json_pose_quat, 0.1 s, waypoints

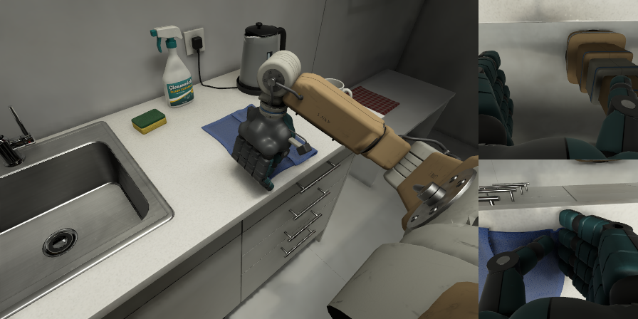R 420 -406 940, 2 6 -100, 4 100 7, 6, tips 0 -20 180, 43 12 184, 14 12 184, -14 12 184, -43 12 184. L 284 338 1037, 0 0 -100, 0 -100 0, 156, tips 0 97 180, 43 -93 183, 14 -93 183, -14 -93 183, -43 -93 183. Camera 84 -52 1433, 56 -46 -68, -63 -77 0
{"right": {"position": [0.420, -0.406, 0.940], "rotation": [0.010, 0.023, 0.999, 0.032], "gripper": 0.006, "thumb": [0.000, -0.020, 0.180], "index": [0.043, 0.012, 0.184], "middle": [0.014, 0.012, 0.184], "ring": [-0.014, 0.012, 0.184], "little": [-0.043, 0.012, 0.184]}, "left": {"position": [0.284, 0.338, 1.037], "rotation": [0.000, 1.000, 0.000, -0.001], "gripper": 0.156, "thumb": [0.000, 0.097, 0.180], "index": [0.043, -0.093, 0.183], "middle": [0.014, -0.093, 0.183], "ring": [-0.014, -0.093, 0.183], "little": [-0.043, -0.093, 0.183]}}

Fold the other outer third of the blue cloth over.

{"right": {"position": [0.419, -0.409, 0.936], "rotation": [0.008, 0.020, 0.999, 0.037], "gripper": 0.001, "thumb": [0.000, -0.015, 0.180], "index": [0.043, 0.005, 0.184], "middle": [0.014, 0.005, 0.184], "ring": [-0.014, 0.005, 0.184], "little": [-0.043, 0.005, 0.184]}, "left": {"position": [0.283, 0.338, 1.037]}}
